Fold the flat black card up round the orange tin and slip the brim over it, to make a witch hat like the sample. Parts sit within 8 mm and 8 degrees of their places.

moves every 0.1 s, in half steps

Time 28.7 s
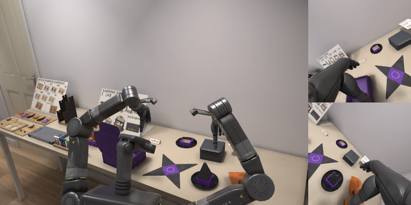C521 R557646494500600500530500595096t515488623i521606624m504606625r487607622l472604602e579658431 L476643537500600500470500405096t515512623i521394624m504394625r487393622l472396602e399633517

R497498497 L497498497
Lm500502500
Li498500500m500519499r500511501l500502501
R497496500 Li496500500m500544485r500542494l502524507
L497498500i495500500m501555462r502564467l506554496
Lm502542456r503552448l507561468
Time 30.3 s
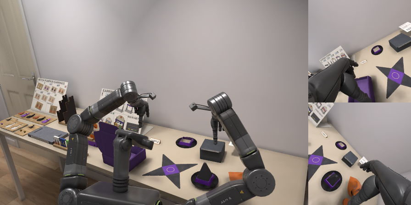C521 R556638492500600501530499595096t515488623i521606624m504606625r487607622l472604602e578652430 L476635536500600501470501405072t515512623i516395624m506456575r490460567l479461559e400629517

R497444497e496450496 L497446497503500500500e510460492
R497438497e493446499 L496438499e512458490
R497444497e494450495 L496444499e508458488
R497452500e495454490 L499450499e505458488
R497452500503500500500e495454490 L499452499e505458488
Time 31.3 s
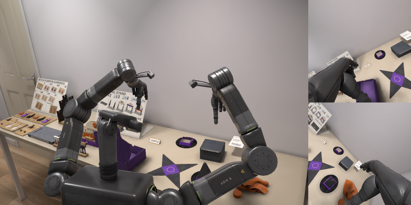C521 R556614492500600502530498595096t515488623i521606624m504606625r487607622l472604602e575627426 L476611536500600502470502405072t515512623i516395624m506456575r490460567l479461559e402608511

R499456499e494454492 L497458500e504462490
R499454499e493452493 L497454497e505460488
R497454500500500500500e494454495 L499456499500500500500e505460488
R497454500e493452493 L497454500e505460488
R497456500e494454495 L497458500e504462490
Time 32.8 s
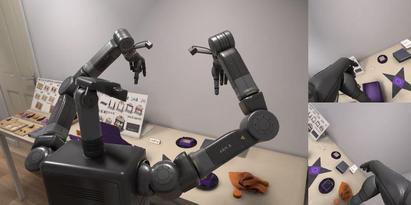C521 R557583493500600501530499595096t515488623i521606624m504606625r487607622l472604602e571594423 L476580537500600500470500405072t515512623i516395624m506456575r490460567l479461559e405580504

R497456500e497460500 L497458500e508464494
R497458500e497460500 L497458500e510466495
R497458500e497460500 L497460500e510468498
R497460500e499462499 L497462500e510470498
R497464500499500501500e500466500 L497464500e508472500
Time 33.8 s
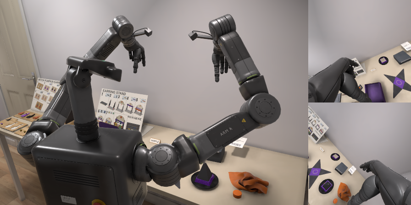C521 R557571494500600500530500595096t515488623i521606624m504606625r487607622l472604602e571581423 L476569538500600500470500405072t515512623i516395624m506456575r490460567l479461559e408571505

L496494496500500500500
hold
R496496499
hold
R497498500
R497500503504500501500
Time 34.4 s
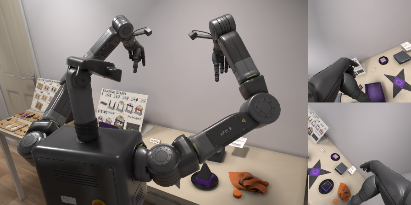C521 R557571494500600500530500595096t515488623i521606624m504606625r487607622l472604602e570581423 L476568537500600500470500405072t515512623i516395624m506456575r490460567l479461559e409570504

R499502504506500503500
R500502506510498504500
R500504508512498505500
R501506511515498508500
R501508514516498509500
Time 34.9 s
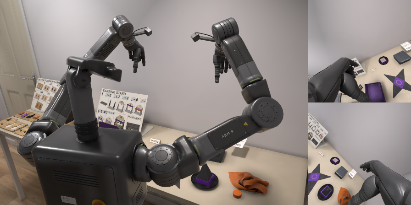C521 R557572496496600508529494595096t515488623i521606624m504606625r487607622l472604602e572584421 L476568537500600500470500405072t515512623i516395624m506456575r490460567l479461559e409570504

R501508514520498510500e514524472
R501508514522498512500e514524470
R499508513525498514500e515528462
R498506511526498516500e514528461
R498504511528498517500
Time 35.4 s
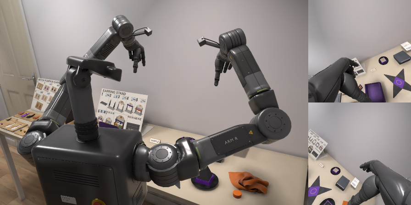C521 R558575501485595526529479593096t515488623i521606624m504606625r487607622l472604602e575590414 L476568537500600500470500405072t515512623i516395624m506456575r490460567l479461559e408570504

R498502509529498518500
R496500504534498520500
R494496500535498521500
R493492496536498522500
R491488489536498522500
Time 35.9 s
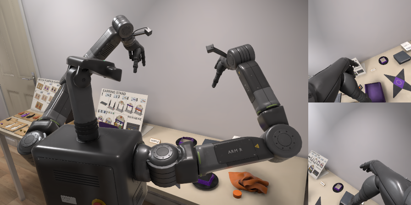C521 R557574503469581550532460586096t515488623i521606624m504606625r487607622l472604602e578598402 L476568537500600500470500405072t515512623i516395624m506456575r490460567l479461559e408570504

R491486483538498524500
R489480476537498525500
R486476471538498527500
R484472464541496526500
R482470457541496526500
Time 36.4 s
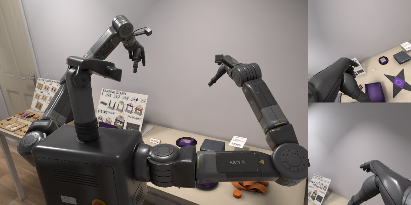C521 R554569498454554571541443571096t515488623i521606624m504606625r487607622l472604602e577603384 L476568537500600500470500405072t515512623i516395624m506456575r490460567l479461559e408570504

R479464451540494531500
R457442464535482554500
R436416485527462589500
R429396501517444615500
R445390507512436627500
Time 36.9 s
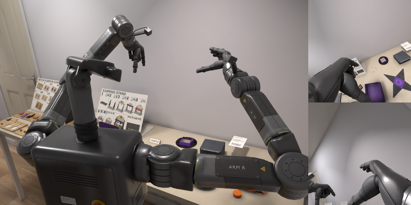C521 R543552491424499565558455568096t515488623i521606624m504606625r487607622l472604602e576604378 L476568537500600500470500405072t515512623i516395624m506456575r490460567l479461559e408570504

R469392507506436630500
R491400510501436630500
R509414514495434630500
R522434526491434629500
R532456540485434630500
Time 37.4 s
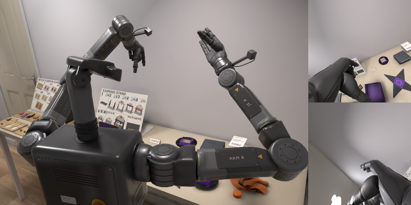C521 R542528492440425529536507593096t515488623i521606624m504606625r487607622l472604602e578604395 L476568537500600500470500405072t515512623i516395624m506456575r490460567l479461559e408570504

R534476555481438628500
R531500566476440627500
R522524577472442623500
R512540579469444620500e493488558 Le501498499
R502542575469446620500e490480556
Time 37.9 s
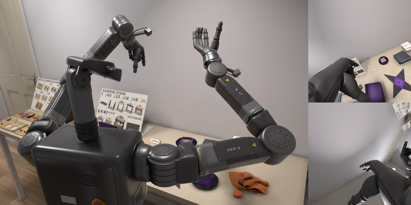C521 R553527508522409536464526589096t515488623i521606624m504606625r487607622l472604602e578602411 L476568537500600500470500405072t515512623i516395624m506456575r490460567l479461559e408570504

R490538567470448619500e488480554
R479536559472452617500e486482557
R481536545472456620500e489486542
R484534529472460623500e490486532
R491542510472468620500e495492514
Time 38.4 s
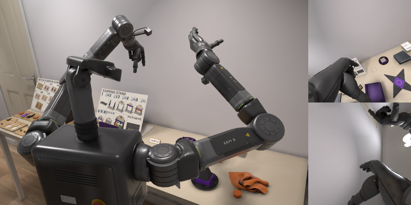C521 R552541525565482574424477561096t515488623i521606624m504606625r487607622l472604602e575598422 L476568537500600500470500405072t515512623i516395624m506456575r490460567l479461559e408570504

R500564494467480613500e501494493
R512590478460492607500e506500476
R513598465457502598500e508502467
R504594457456506593500e508504467
R501590455456512581500
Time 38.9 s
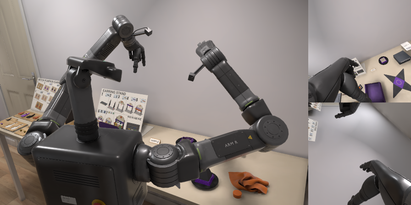C521 R553564520542556571459442570096t515488623i521606624m504606625r487607622l472604602e576598417 L476568537500600500470500405072t515512623i516395624m506456575r490460567l479461559e409570504

R505590459454520566500
R511590461452526553500e502496486
R515582460453528543500
R513570455458528537500
R509562454460528532500
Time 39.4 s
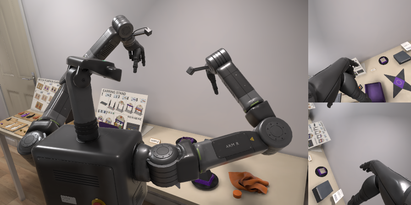C521 R556586509519591536499464593096t515488623i521606624m504606625r487607622l472604602e577598414 L476568537500600500470500405072t515512623i516395624m506456575r490460567l479461559e408570504

R506552454466526526500
R504544457469524523500e501494490
R502536462473522518500e501494490
R503528464477518517500e500494494
R501522469481516512500e500498497
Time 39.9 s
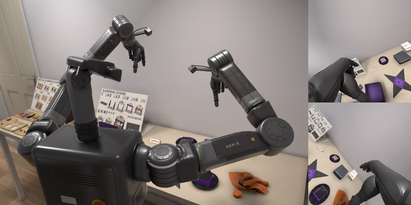C521 R557598498505599509522490597096t515488623i521606624m504606625r487607622l472604602e577597412 L476568537500600500470500405072t515512623i516395624m506456575r490460567l479461559e408570504

R500516476483512509500e500496497
R498512482489510506500
R498506487493506505500
R497502492496504502500
hold
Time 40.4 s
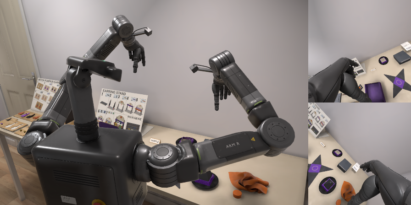C521 R557601494499600500530500595096t515488623i521606624m504606625r487607622l472604602e577597411 L476568537500600500470500405072t515512623i516395624m506456575r490460567l479461559e408570504

hold
hold
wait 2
R494494497
hold
hold
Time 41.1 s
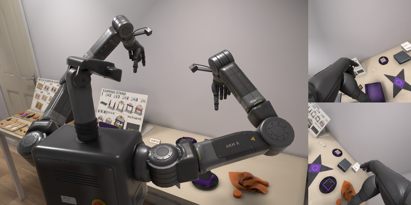C521 R557601494500600500530500595096t515488623i521606624m504606625r487607622l472604602e577596412 L476568537500600500470500405072t515512623i516395624m506456575r490460567l479461559e408570504

hold
hold
Le487482494
Le477466487
Le471456482
Le473456479
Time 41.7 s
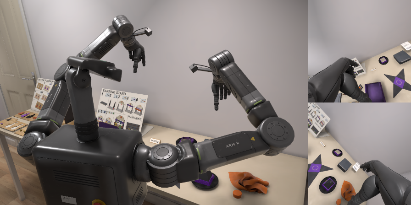C521 R557601494500600500530500595096t515488623i521606624m504606625r487607622l472604602e577597412 L476568537500600500470500405072t515512623i516395624m506456575r490460567l479461559e405565502

Le476456476
Le479456473
Le483456471
Le484456470
Le487458467
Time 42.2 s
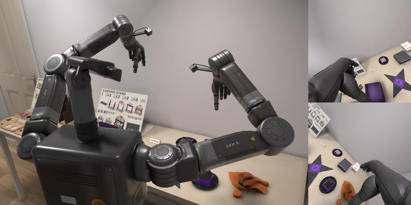C521 R557601494500600500530500595096t515488623i521606624m504606625r487607622l472604602e577596412 L476568537500600500470500405072t515512623i516394624m506456575r490460567l479461559e399555496

Le493464469
hold
hold
hold
B500501499
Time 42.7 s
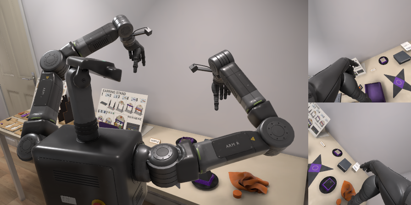C521 R557601494500600500530500595096t515488623i521606624m504606625r487607622l472604602e577596412 L476568537500600500470500405072t515512623i516394624m506456575r490460567l479461559e398550492

B503505493
B508514482
B515525467
B520535454
B526543443
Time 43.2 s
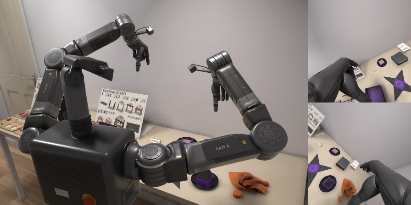C521 R556601490500600500540500592096t515488623i521606624m504606625r487607622l472604602e569596409 L480568542500600500460500408072t515512623i516394624m506456575r490460567l479461559e397550504

B530549435
B534555427
B536557424
B537558422
B536556423
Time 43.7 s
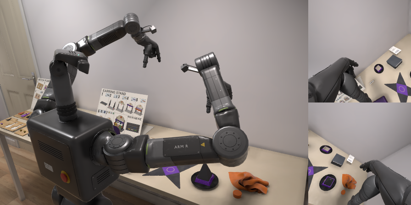C521 R552601485500600500563500578096t515488623i521606624m504606625r487607622l472604602e544596402 L493568555500600500437500422072t515512623i516394624m506456575r490460567l479461559e403550538

B534554426
B531549434
B527544442
B521535453
B515526466
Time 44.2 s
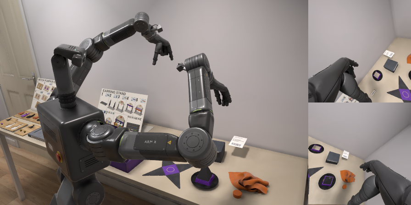C521 R548601483500600500578500562096t515488623i521606624m504606625r487607622l472604602e521597402 L506569564500600500422500438072t515512623i516394624m506456575r490460567l479461559e415550566

B509516480
hold
hold
hold
hold
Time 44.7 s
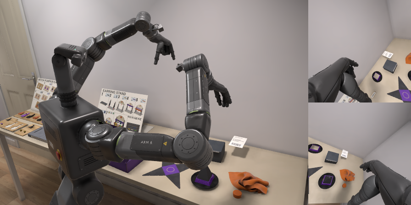C521 R548601480500600500579500561096t515488623i521606624m504606625r487607622l472604602e517597402 L507568562500600500420500439072t515512623i516394624m506456575r490460567l479461559e417550571

hold
hold
hold
hold
hold
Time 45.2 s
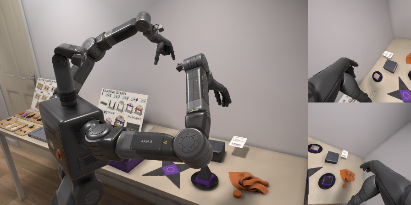C521 R548601481500600500579500561096t515488623i521606624m504606625r487607622l472604602e517596403 L507568564500600500421500439072t515512623i516394624m506456575r490460567l479461559e417550571

hold
hold
R503522500501508499500t500504501i500497501m500496500r500496500l500497502
R511550499504518498500t500509501i500491501m500491500r500491500l500493504
R521582495504524498500t500511501i500489501m500488500r500488500l500491504
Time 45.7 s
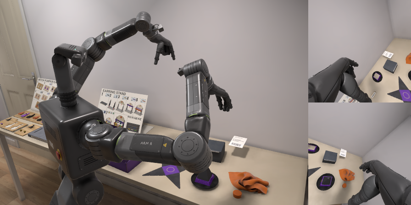C521 R550607481500600502584499555090t515494624i521599626m504600625r488600622l472600605e517598401 L507568563500600500421500439072t515512623i516394624m506456575r490460567l479461559e417550571

R528598493506526497500t500513500i500488500m500488500r500488500l501491504
R532610491507526495500t500512500i500489500m500488500r500488500l501492503
R532612494508526497500t500512500i500489500m500488500r500488500l500491502
R534610496506526497500t500507500i500489500m500489500r500489500l500491501
R535608497504528496500t500506500i500496500m500495500r500495500l500493501
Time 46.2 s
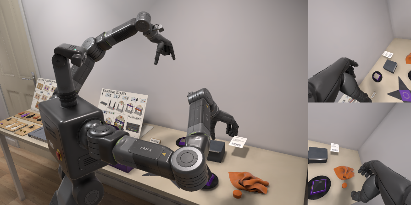C521 R559634479503600506594495535056t515510624i521581626m504582625r488582622l472585609e513607394 L507568563500600500421500439072t515512623i516394624m506456575r490460567l479461559e417550571

R535608497503530497500t500504500i500496500m500496500r500497500l500496500
R538610497503532497500t500509500i500496500e505518507
R538608497501532499500t500501500i500498500e509524517
R540606498499534499500t500506500i500496500m500498500e515528528
R538608500499536501500t500498500i500501500m499500500e520534540
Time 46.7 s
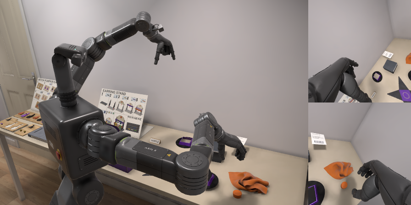C521 R569661479506600506599494508046t515517624i521577626m504579625r488580622l472582609e515613397 L507568563500600500421500439072t515512623i516394624m506456575r490460567l479461559e417550571

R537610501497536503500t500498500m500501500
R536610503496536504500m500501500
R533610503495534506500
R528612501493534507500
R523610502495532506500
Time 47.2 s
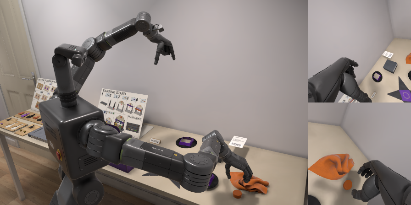C521 R577689479501600501598499479050t515514624i521579626m504580625r488580622l472582609e520623411 L507568563500600500421500439072t515512623i516394624m506456575r490460567l479461559e417550571

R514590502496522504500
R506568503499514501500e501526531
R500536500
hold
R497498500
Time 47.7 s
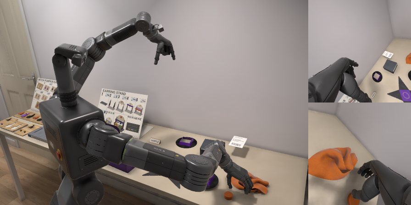C521 R579701479500600500596500471050t515514624i521579626m504580625r488580622l472582609e521629418 L507568563500600500421500439072t515512623i516394624m506456575r490460567l479461559e417550571

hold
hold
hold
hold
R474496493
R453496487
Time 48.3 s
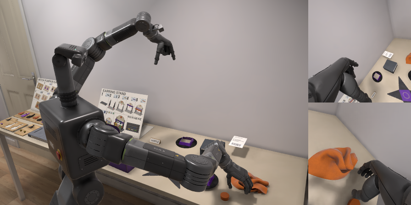C521 R578701479500600500596500471050t515514624i521579626m504580625r488580622l472582609e521629418 L507568563500600500421500439072t515512623i516394624m506456575r490460567l479461559e417550571

R440496483
R447496484
R466496490
R483498495
hold
